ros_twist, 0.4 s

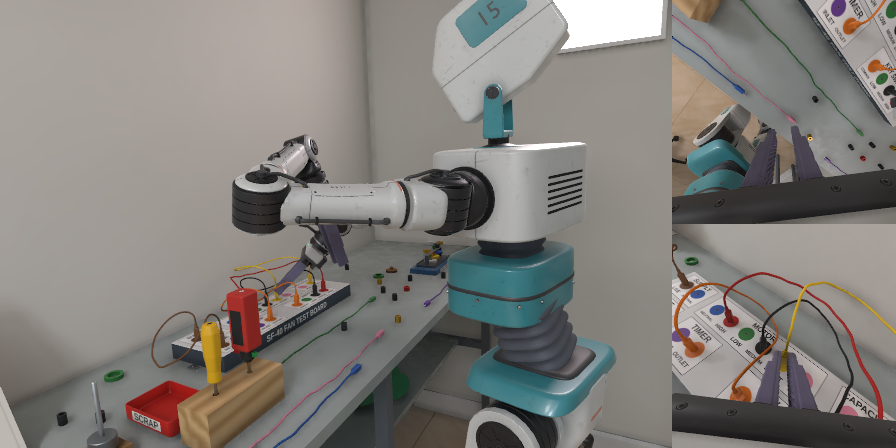R 663 162 923, 47 54 -70, 75 -66 0, 11. L 346 213 1069, -11 -27 -96, 93 -37 0, 24. Base. Camera -402 911 1324, 72 -67 -17, -69 -73 -6

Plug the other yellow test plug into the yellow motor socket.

right_twist: {linear: {x: 0.000, y: 0.000, z: -0.007}, angular: {x: -0.01, y: 0.00, z: 0.00}}
right_gripper: {position: 0.000}
left_twist: {linear: {x: 0.000, y: 0.000, z: 0.000}, angular: {x: 0.00, y: 0.00, z: 0.00}}
left_gripper: {position: 0.024}
cmd_vel: {linear: {x: 0.000, y: 0.000}, angular: {z: 0.000}}
